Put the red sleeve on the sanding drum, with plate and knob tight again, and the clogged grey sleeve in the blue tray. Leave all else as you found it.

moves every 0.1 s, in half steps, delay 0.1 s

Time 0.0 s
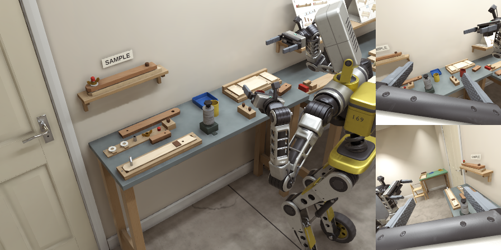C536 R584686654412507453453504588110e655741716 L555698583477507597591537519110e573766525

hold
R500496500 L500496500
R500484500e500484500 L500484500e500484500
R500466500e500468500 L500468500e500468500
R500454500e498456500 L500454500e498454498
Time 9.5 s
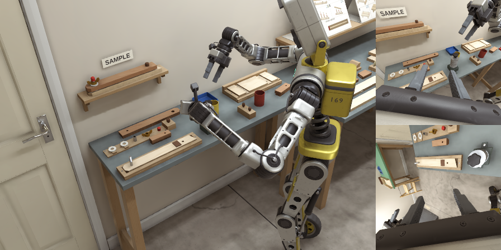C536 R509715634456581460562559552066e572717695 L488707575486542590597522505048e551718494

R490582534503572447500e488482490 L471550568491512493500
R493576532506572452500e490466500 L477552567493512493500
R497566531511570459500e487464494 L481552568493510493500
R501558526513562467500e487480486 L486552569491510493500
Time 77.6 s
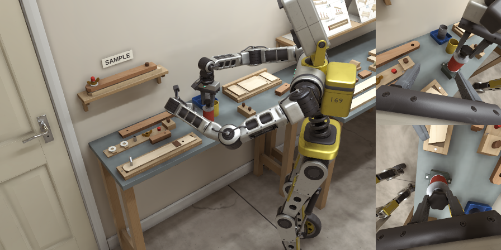C536 R507756648501600500421501561037e566713687 L481748631521560577596500473080e525726544

R502504500500610502500e502504502
R502504500500612502500
R502504500500612502500
R502504500500612502500e500504502
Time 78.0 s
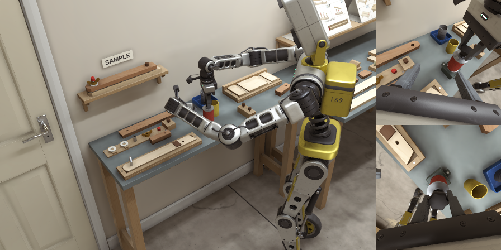C536 R507756648500600499492501600037e567715686 L481748631521560577596500473080e525726544

R502504500502612500500
R502504500502612500500
R502504500500612500500e500498502
R502504500500612500500
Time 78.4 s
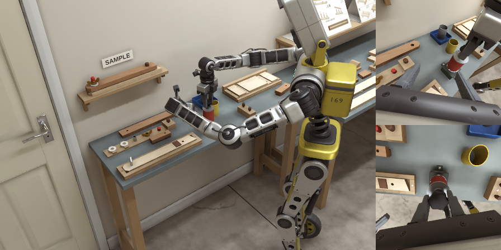C536 R507756648500600500569500573037e567716686 L481748631521560577596500473080e525726544

R502504500500612500500e500502500
R502504500500610500500
R502504500500610500500e501496504
R502504500500612500500
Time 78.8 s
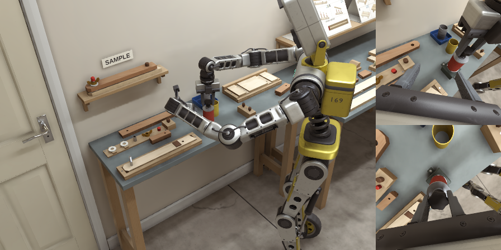C536 R507756649500600500600500498037e567716686 L481749631521560577596500473080e525726544

R502504500500604500500
R502504500500566500500
R502504500500524500500
hold
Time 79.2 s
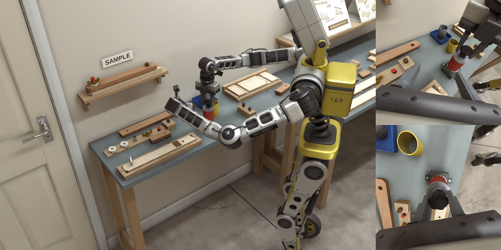C536 R507756649500600500581500442037e567716686 L481748631521560577596500473080e525726544

hold
R502504500500500500516
hold
hold
hold
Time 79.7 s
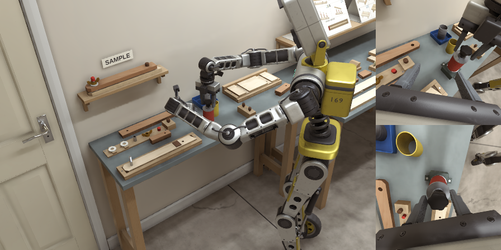C536 R507757648500600500581500442053e567716686 L481748631521560577596500473080e525726544

R500498500500476500500
R500498500500432500500
R498498500500400500500
R500500500500390500500
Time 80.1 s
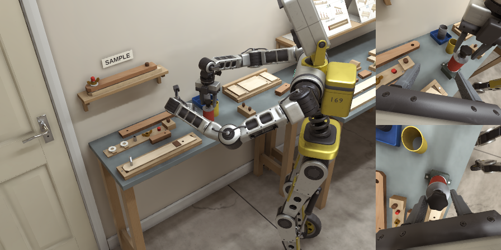C536 R507756648500600500593500463053e567715687 L481748631521560577596500473080e525726544

R500500500500390500500
R500500498500390500500
R500498500500390500500
R500498500500390500500
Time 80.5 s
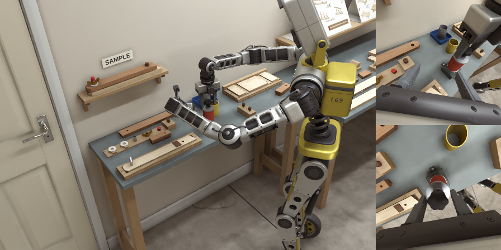C536 R507756648500600500590500544053e567712688 L481748631521560577596500473080e525726544

R500500500500390500500
R500500500502390500500
R500500500502390500500
R498498500500390500500
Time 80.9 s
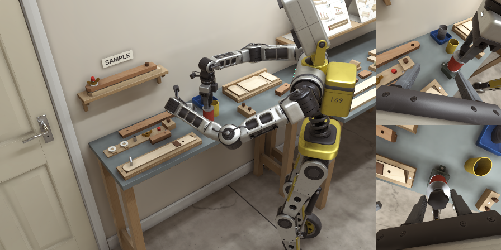C536 R507756648500600500528500596053e566709689 L481748631521560577596500473080e525726544

R500500502500390500500
R500500502500390500500
R500500498500390498500
R500498498500390498500
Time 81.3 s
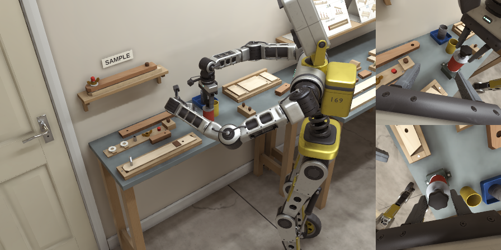C536 R507756649500600500447500585053e566707690 L481748631521560577596500473080e525726544

R500500500500390500500
R500500500500390500500
R500500500500390500500e500500500
R500500500500390500500
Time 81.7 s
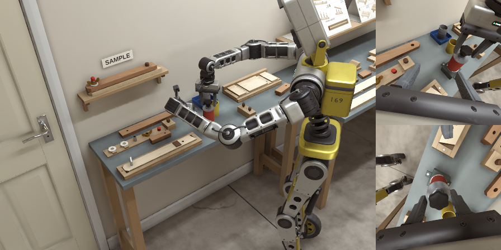C536 R507756648500600500402500518053e566705690 L481748631521560577596500473080e525726544

R500500500500390500500
R500498500500390500500
R500498500502390500500
R500500500502390500500
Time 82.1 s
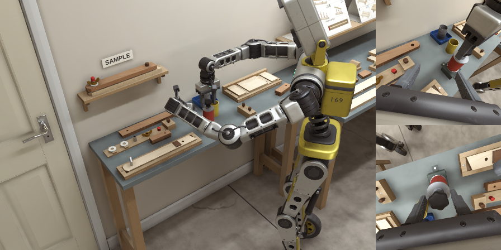C536 R507756648500600500421500439053e566704690 L481748631521560577596500473080e525726544

R500500500500390498500
R500500500500390498500
R500500500500400500500
R500500500500418500500
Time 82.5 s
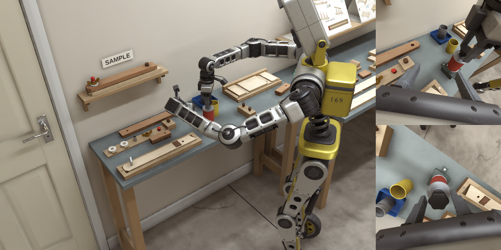C536 R507756648500600500492500400053e566703690 L481748631521560577596500473080e525726544

R500500500500446500500
R500500500500476500500
hold
hold
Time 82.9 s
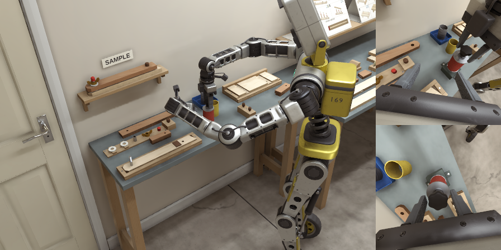C536 R507756648500600500534500406053e566702690 L481748631521560577596500473080e525726544

R500500500500500500460
R500500500500500500460
R500500500500500500460
R500500500500500500490
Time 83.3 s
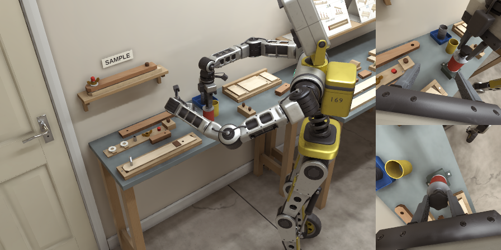C536 R507756648500600500535500406037e566702690 L481748631521560577596500473080e525726544

R500500500500518500490
R500500500500552500490
R500500500500580500500
R500500500500598500500
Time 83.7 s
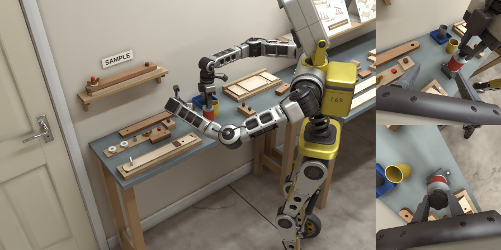C536 R507756648500600500517500401037e566702690 L481748631521560577596500473080e525726544

R500500500500608500500
R500500500500610500500
R500500500500610502500e502514500
R500500500500610502500
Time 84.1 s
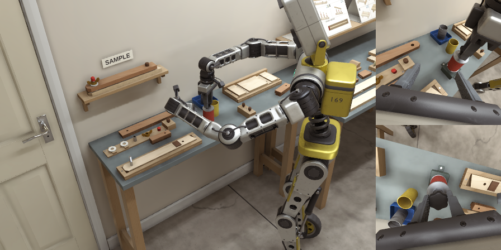C536 R507756648500600500443500418037e566703690 L481748631521560577596500473080e525726544

R500500500500610500500
R500500500500612502500
R500500500500612502500
R502500502500610502500
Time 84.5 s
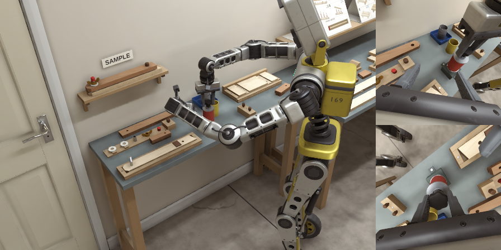C536 R507756648500600500401500488037e566705689 L481748631521560577596500473080e525726544

R502500502500610502500
R502500502500610502500
R502500502500610502500
R502500500500610502500
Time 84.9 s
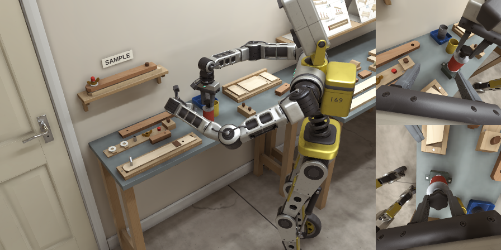C536 R507756648501600500425501566037e566707689 L481749631521560577596500473080e525726544

R502500500500610502500
R502500500500610502500
R504500499500610502500
R504500499500610502500
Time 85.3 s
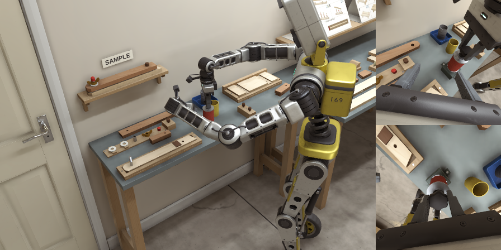C536 R507756648500600499498501600037e566708689 L481749631521560577596500473080e525726544

R504500499500610500500
R504500499500610500500
R504500499500610500500
R504500497500610500500e501518494
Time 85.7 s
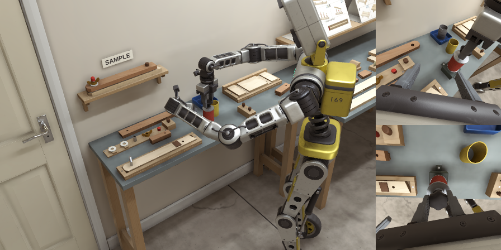C536 R507756649500600500573500568037e567710688 L481748631521560577596500473080e525726544

R502500498500610500500
R502500498500610500500
R502500498500610500500
R502500498500610500500
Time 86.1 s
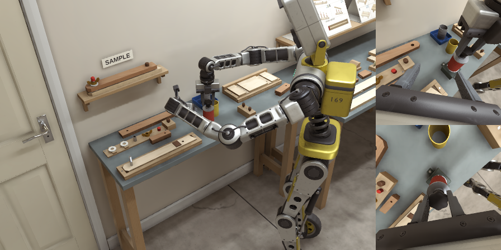C536 R507756649500600500600500491037e567714687 L481748631521560577596500473080e525726544

R502500498500586500500
R502500498500542500500
hold
hold
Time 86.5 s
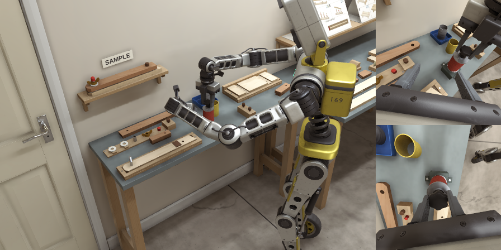C536 R507756649500600500577500437037e567716686 L481748631521560577596500473080e525726544

R502500498500498500517
hold
hold
hold
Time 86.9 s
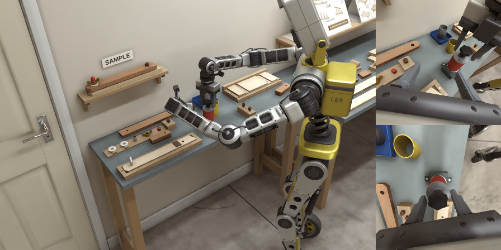C536 R507756648500600500577500436054e567716686 L481748631521560577596500473080e525726544

R498500502500492500500
R498500500500454500500
R500500500500412500500
R500500502500394500500
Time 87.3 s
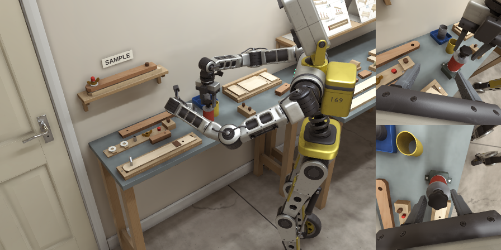C536 R507756648500600500586500449054e567715686 L481748631521560577596500473080e525726544

R500500500500390500500
R500500500500390500500
R500498500502390500500
R500500500502390500500
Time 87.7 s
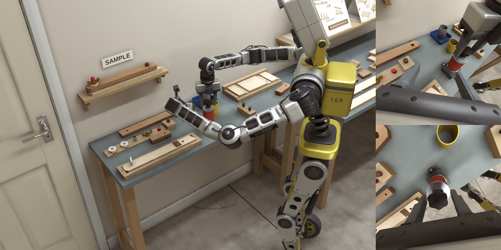C536 R507756648500600500596500528054e567712688 L481748631521560577596500473080e525726544

R500500500500390500500
R500500502500390500500
R500500500500390500500
R500500500500390500500
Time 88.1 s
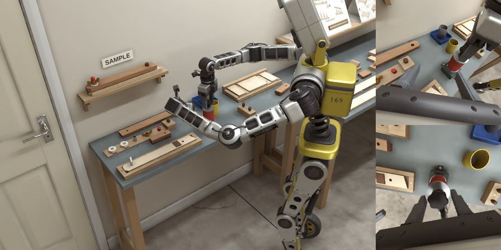C536 R507756648500600500544500590054e567709689 L481748631521560577596500473080e525726544

R500500500500390498500e500498500
R500500500500390500500
R500500498500390500500
R500500500500390500500
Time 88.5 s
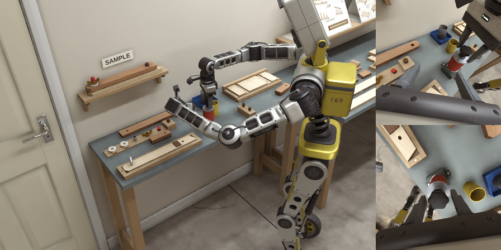C536 R507756648500600500462500593054e567708689 L481748631521560577596500473080e525726544

R500500500500390500500
R500498500500390500500
R500500500502390500500
R500500500502390500500
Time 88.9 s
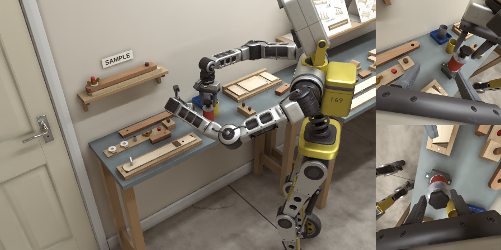C536 R507756648500600500406500534054e566706690 L481748631521560577596500473080e525726544

R500500500500390500500
R500500500500390498500
R500500500500390498500
R500500500500390500500
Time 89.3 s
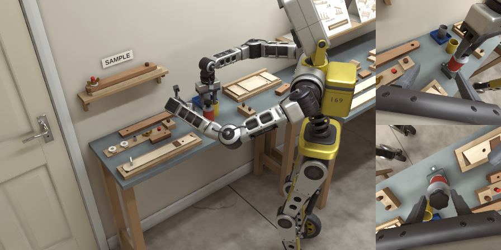C536 R507756648500600500412500453054e566704690 L481748631521560577596500473080e525726544

R500500500500390500500
R500500500500390500500
R498500500500392500500
R500500500502402500500
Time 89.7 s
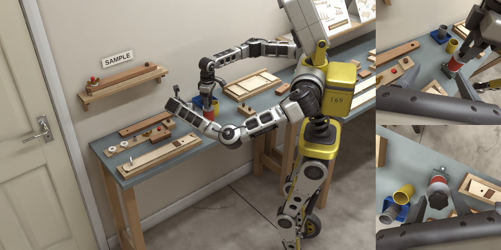C536 R507756648500600500476500403054e566703690 L481748631521560577596500473080e525726544

R500500500502418500500
R500500500500452500500
R500500500500484500500
hold
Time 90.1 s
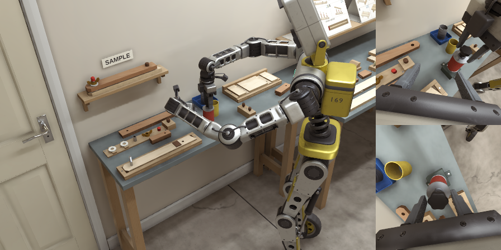C536 R507756648500600500533500406054e566702690 L481748631521560577596500473080e525726544

R500500500500500500460
R500500500500500500460
R500500500500500500460
R500500498500500500490
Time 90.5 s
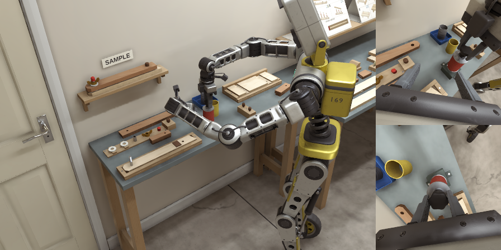C536 R507756649500600500535500406037e566702690 L481748631521560577596500473080e525726544

R500500500500506500490
R500500500500534500490
R500500500500564500500
R500500500498588500500
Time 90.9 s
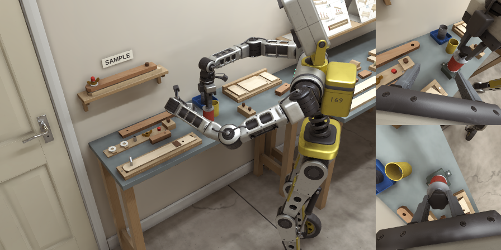C536 R507756648500600500524500403037e566702690 L481748631521560577596500473080e525726544

R500500500498604500500e502510502
R500500500500610500500
R500500500498610500500
R500500500498610502500
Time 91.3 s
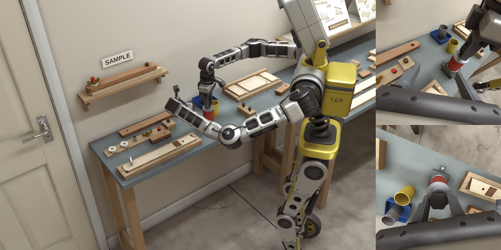C536 R507756648500600500452501412037e566703690 L481748631521560577596500473080e525726544

R500500500500610502500
R500500500500610502500
R500500500500610502500
R500500500500610502500
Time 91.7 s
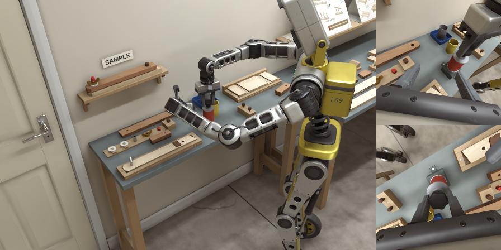C536 R507756648501600500403501476037e566704689 L481748631521560577596500473080e525726544

R502500502500610502500e502514502
R502500502500612502500
R502500502500612502500
R502500500500610502500
